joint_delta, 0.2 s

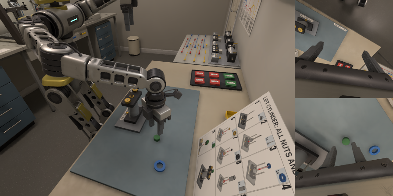R joints 82 49 -99 54 -85 75 -35, 537 -433 74, 0 0 -100, 63 -78 0, 43. L joints 112 8 -83 82 -70 102 -102, 403 -26 359, 0 0 -100, 0 100 0, 110. Torso joints 431. Base. Camera 553 -843 526, -8 80 -60, 100 7 -5

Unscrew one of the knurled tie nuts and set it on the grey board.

R548538501597488542770497 B500500500
